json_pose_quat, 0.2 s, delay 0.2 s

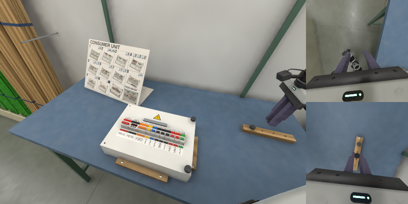R 308 -576 91, 1 0 -100, 82 -58 1, 18. L 360 352 163, 0 0 -100, 92 -38 0, 55. Base. Camera 150 -25 473, 71 -23 -67, -30 -95 0
{"right": {"position": [0.308, -0.576, 0.091], "rotation": [0.002, 0.888, 0.461, 0.002], "gripper": 0.018}, "left": {"position": [0.360, 0.352, 0.163], "rotation": [0.000, -0.832, -0.555, 0.000], "gripper": 0.055}, "base": [0.000, 0.000, 0.000]}

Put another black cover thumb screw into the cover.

{"right": {"position": [0.320, -0.508, 0.130], "rotation": [0.000, 0.801, 0.599, 0.001], "gripper": 0.000}}
